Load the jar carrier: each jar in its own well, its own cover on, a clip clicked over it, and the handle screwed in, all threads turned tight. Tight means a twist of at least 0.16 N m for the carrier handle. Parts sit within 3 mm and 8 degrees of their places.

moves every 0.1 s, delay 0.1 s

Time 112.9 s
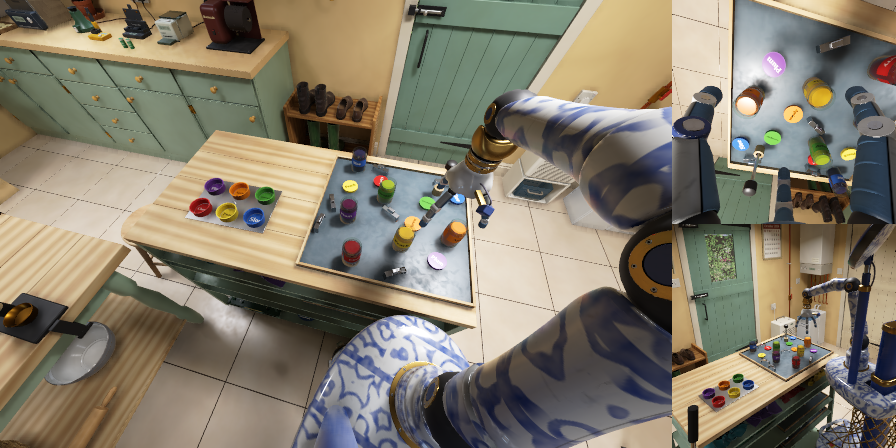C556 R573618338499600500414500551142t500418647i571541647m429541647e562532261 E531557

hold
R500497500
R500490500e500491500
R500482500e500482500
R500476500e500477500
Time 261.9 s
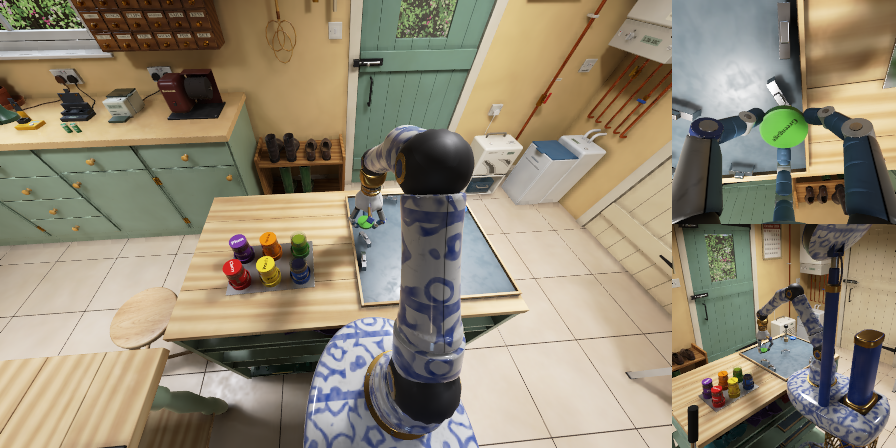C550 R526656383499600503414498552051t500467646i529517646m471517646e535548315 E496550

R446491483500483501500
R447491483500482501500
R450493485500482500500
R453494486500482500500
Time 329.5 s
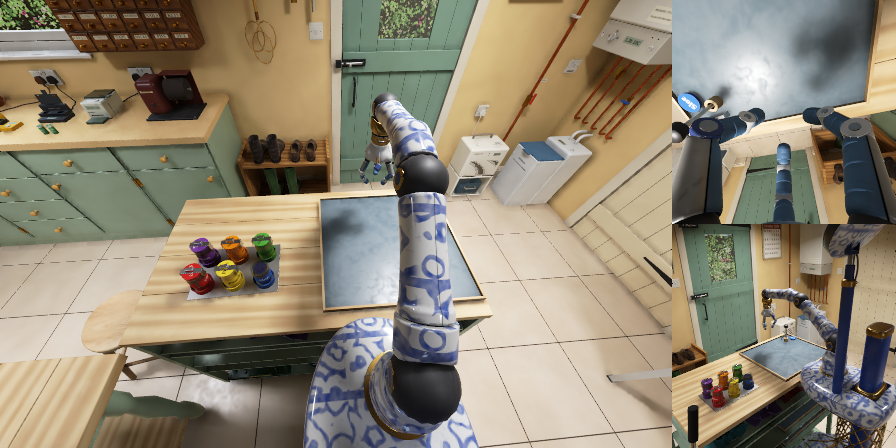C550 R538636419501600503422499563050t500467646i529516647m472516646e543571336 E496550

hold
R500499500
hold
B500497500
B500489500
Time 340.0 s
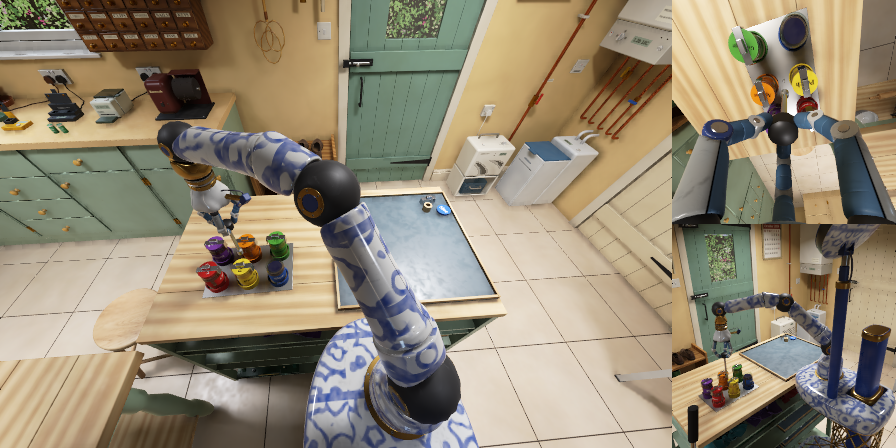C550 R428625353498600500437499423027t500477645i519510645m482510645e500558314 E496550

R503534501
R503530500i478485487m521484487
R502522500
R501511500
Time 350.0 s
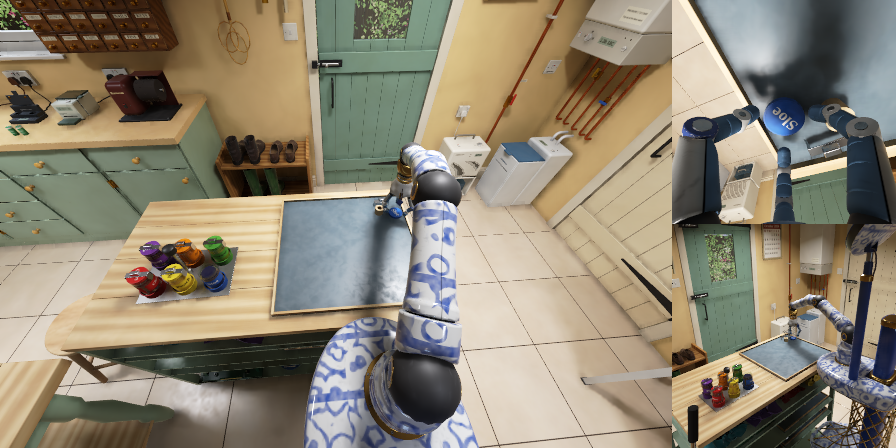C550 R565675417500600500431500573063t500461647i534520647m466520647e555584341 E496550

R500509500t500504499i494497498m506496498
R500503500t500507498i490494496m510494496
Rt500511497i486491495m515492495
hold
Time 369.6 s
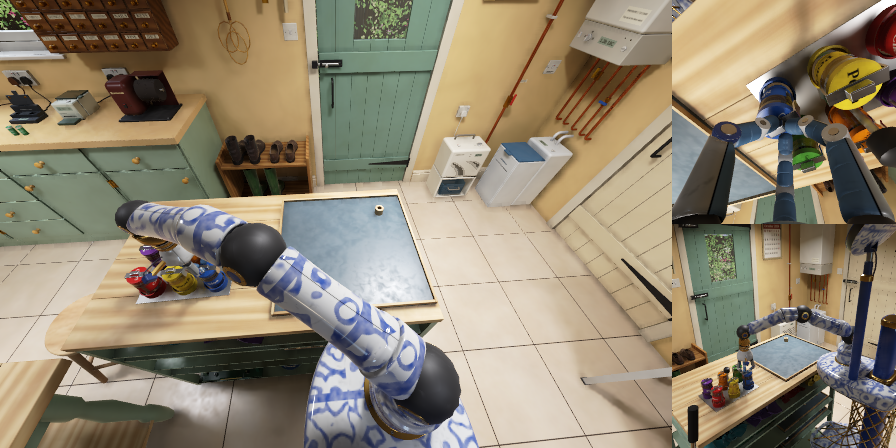C550 R401655339503599510441493581012t500484645i509506644m487510646e472576299 E496550

Rt500492501i509505502
Rt500495501i508504502
Rt500498501
Ri503501501m498500500
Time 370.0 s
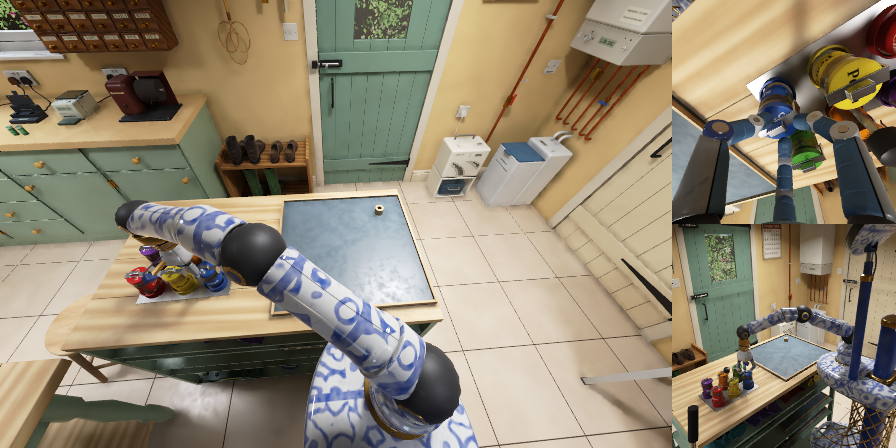C550 R401655339503599510441493581028t500477646i518510646m481512646e472576299 E496550

Ri502501501
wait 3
R502488500t500496500i504502500m496502500
R503478501t500491500i508505500m492504500
R506477502500496500500
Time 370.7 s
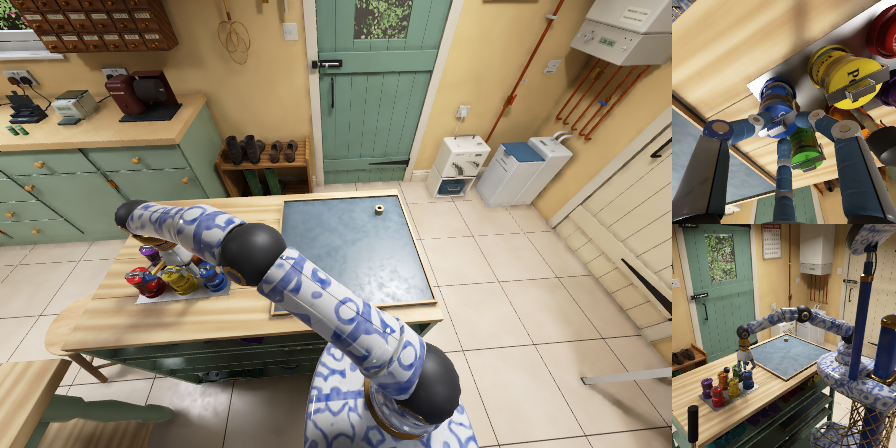C550 R402654339503599510441493581033t500476647i521512647m479512646e473576299 E496550

R508483504500491500500i505503500
R509488504499486499500t500498500
R508492503499483499500
R507495504499482499500
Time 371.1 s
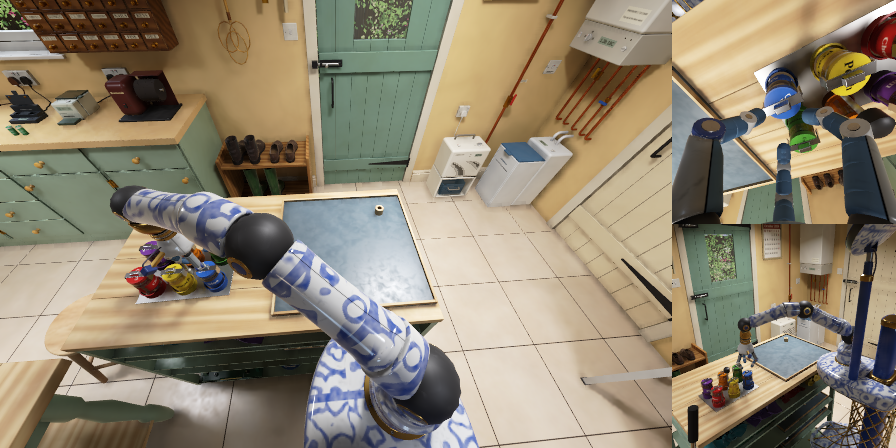C550 R404646340501599510432494573049t500468647i528516647m472516646e476571300 E496550

R508496504499481499500
R509496504499481500500
R509495504499481500500
R510496504499481499500
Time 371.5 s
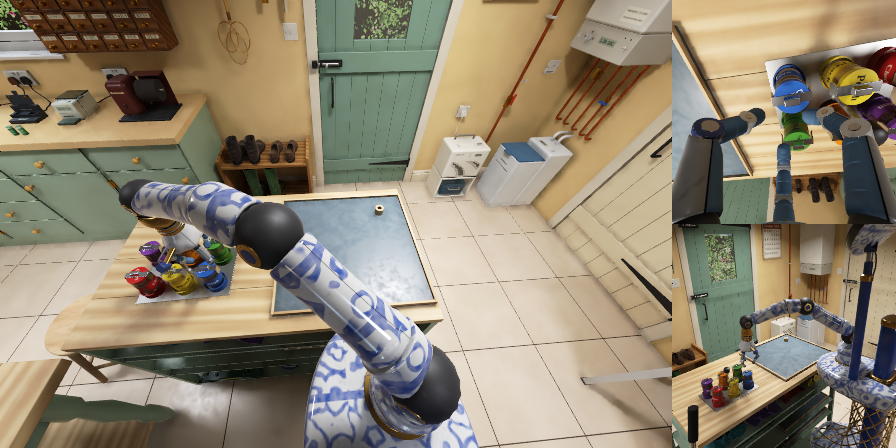C550 R408644342499600509414495552049t500467647i528516647m472516646e481567302 E496550

R510496505499481499500
R511496505499481499500
R512496505499482500500
R512495506499482500500
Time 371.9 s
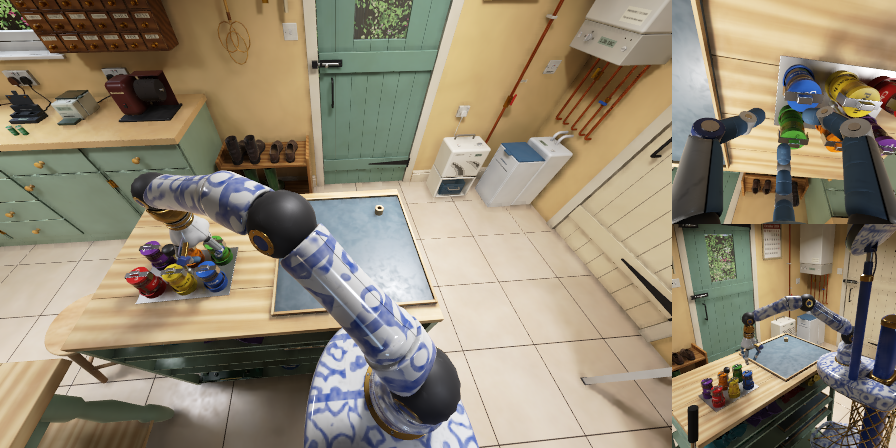C550 R412643344498600507403496525049t500467647i528516647m472516646e485564304 E496550

R514495506498481499500
R514495506498481499500
R513495506499481499500
R511496506500481499500
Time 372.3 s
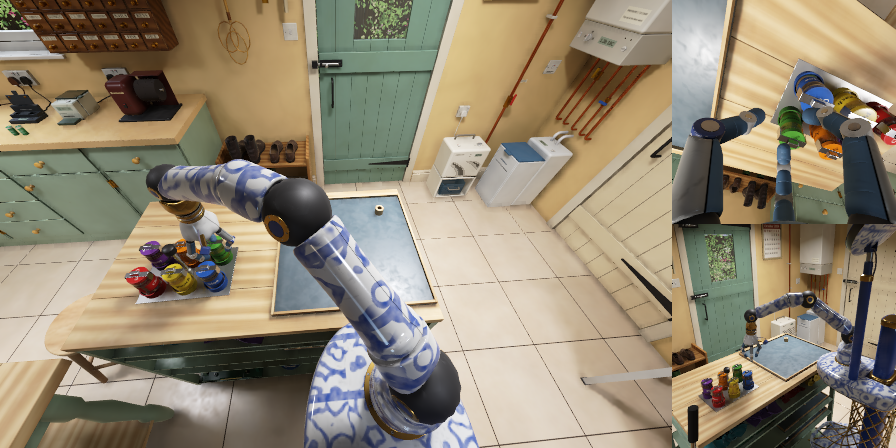C550 R417641346496600504400496498049t500467647i528516647m472516646e491561307 E496550

R509497504500482499500
R508497504500482499500
R508497503499481498500
R508497504499481498500
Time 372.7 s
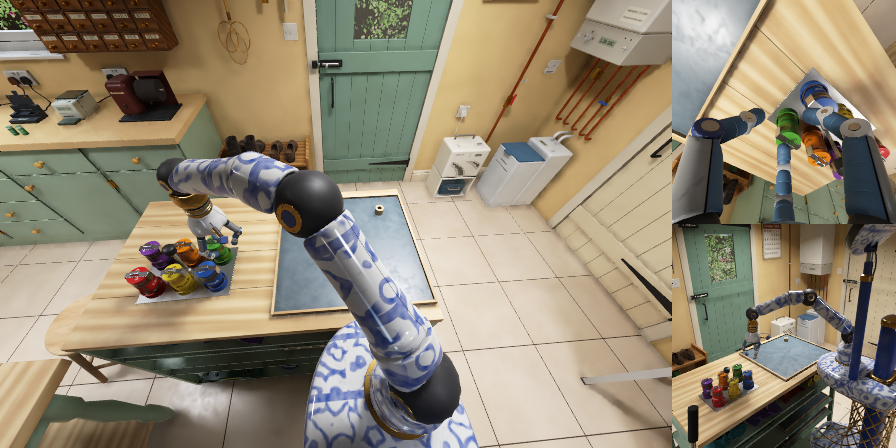C550 R421639348496600503404497471049t500467647i528516647m472516646e494559309 E496550

R508497504500481499500
R509497504500482499500
R509496504500482499500
R509497504500481499500
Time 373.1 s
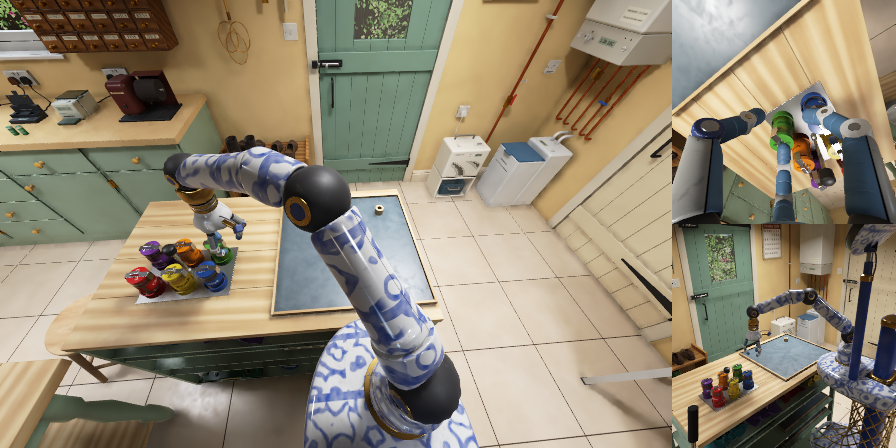C550 R425638350497600502416499445049t500467647i528516647m472516646e497559311 E496550

R509497504500481499500
R509497505499481498500
R509497504499481498500
R509497504500482499500
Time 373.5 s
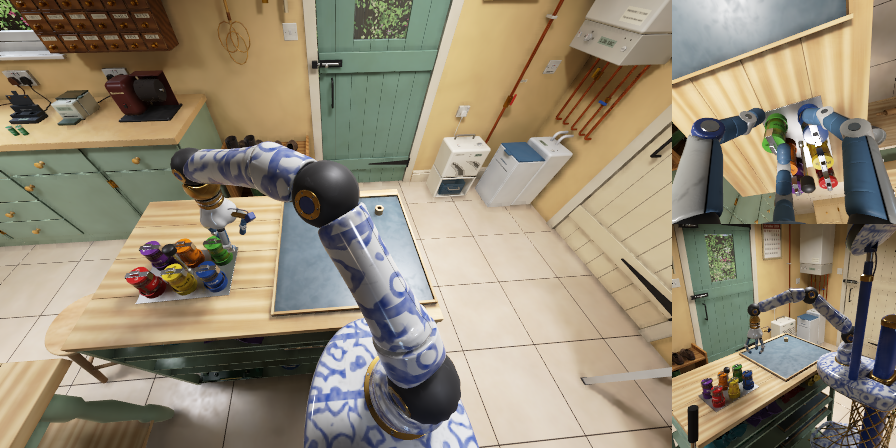C550 R429636352498600501435499424049t500467647i528516647m472516646e500558313 E496550

R509496504500484499500
R507497503500487499500
R505498502500490499500
hold
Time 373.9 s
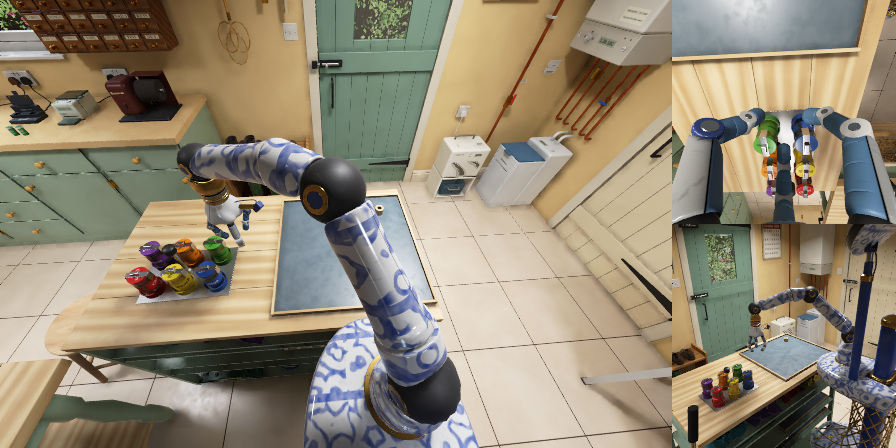C550 R432635353500600500455500411049t500467647i528516647m472516646e502558314 E496550

hold
hold
hold
B500504500
B500511500
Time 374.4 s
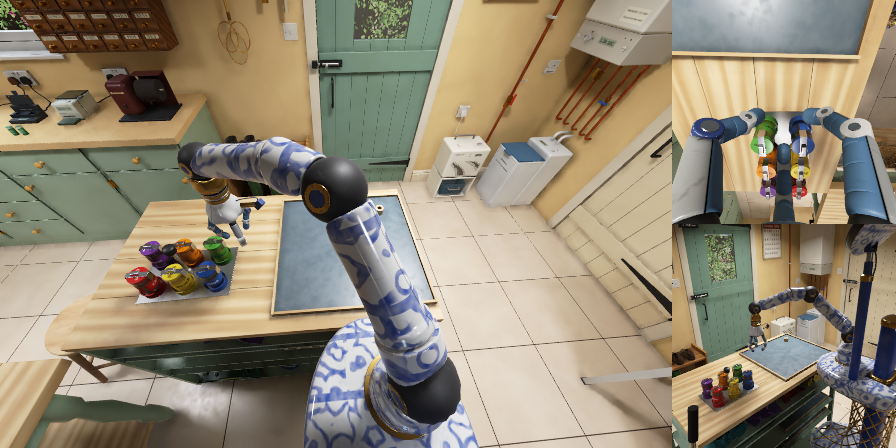C550 R433635354500600500459500409049t500467647i528516647m472516646e503558314 E496550

B500520500
B500527500
B499533501
B499538501
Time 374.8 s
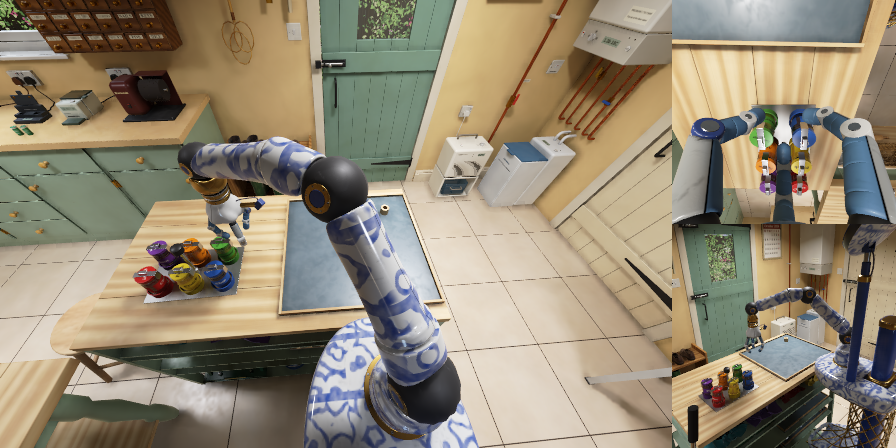C550 R433635354500600500459500409049t500467647i528516647m472516646e503558314 E496550

B500542501
B500545500
B500547500
R500500500 B499546500
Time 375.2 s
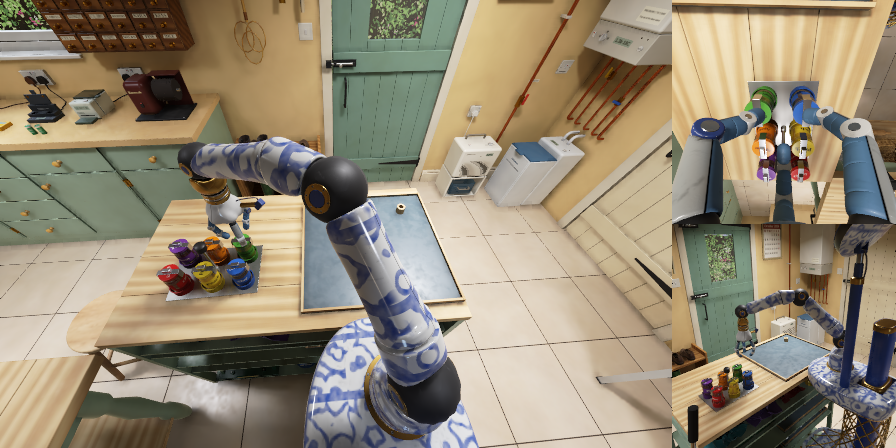C550 R433635353500600500459500409049t500467647i528516647m472516646e503558314 E496550

B499544501
B500541501
B500536501
B500530500
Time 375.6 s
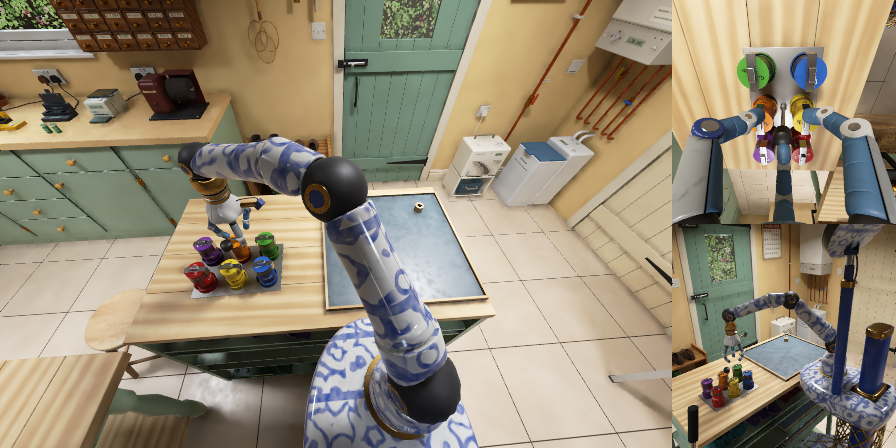C550 R433635354500600500459500409049t500467647i528516647m472516646e503558315 E496550

B500523500
B500516500
B500508500
hold
